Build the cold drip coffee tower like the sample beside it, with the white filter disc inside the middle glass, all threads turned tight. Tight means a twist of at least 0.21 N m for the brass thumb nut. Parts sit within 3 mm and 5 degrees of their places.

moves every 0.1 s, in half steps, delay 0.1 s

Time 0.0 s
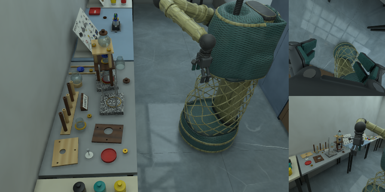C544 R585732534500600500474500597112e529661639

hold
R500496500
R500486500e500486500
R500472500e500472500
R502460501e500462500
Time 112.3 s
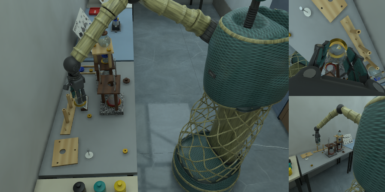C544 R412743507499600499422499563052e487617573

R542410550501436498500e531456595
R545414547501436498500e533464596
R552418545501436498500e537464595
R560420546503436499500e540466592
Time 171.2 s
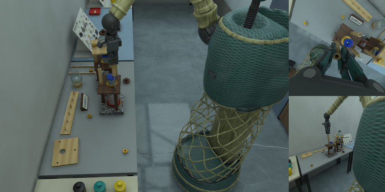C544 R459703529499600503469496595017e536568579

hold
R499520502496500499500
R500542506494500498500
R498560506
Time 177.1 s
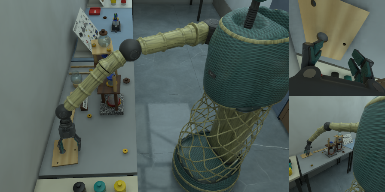C544 R399800451506593465599500517084e484679518

hold
hold
R502518501502502501500
R500534500
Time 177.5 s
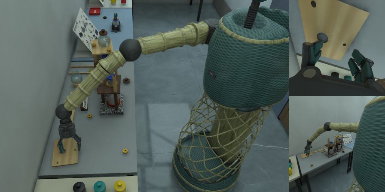C544 R400803451506594465599500516084e484680517

R500534500
R498520499
R502508501500500500500
R502500501
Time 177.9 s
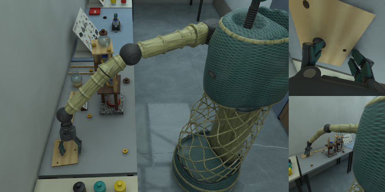C544 R399807451506594465599500516084e484685517

hold
R500500500500500500470
hold
R500498500
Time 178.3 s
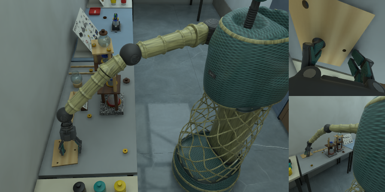C544 R399806451506594465599500516069e484685517

hold
hold
hold
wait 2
R500486500
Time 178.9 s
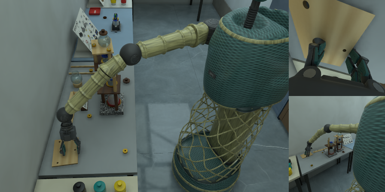C544 R399807451506594465599500516069e484685517

R500468500500498500500
R501436503500486500500
R508412507500472500500
R514398515500460500500
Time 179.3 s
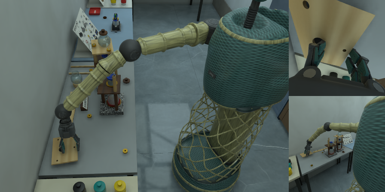C544 R400795452509594466596500526069e484675518

R523398525500450500500
R527404532500442500500
R530408536500442500500
R531414538501442498500
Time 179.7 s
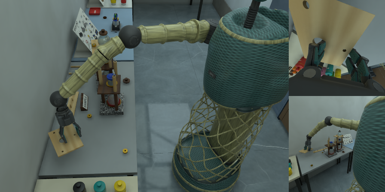C544 R405774458521594472579501561069e484658523

R533418539503442499500
R533424541501440498500
R533426541500440500500
R534430543500442500500
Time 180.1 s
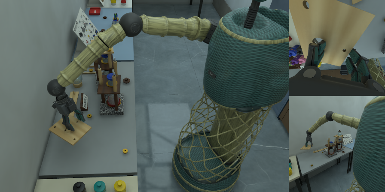C544 R412758467531594484545501589069e485645528

R534430543501442498500
R534432543503442499500
R532434543502442501500e516440520
R531436544500442500500
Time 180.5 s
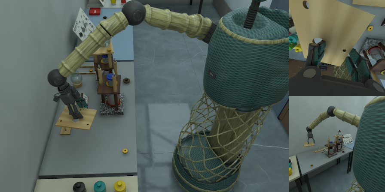C544 R419744476535594498504500600069e489631532

R530438548501442498500
R531438551501442498500
R532440549501442498500
R531440551502442501500
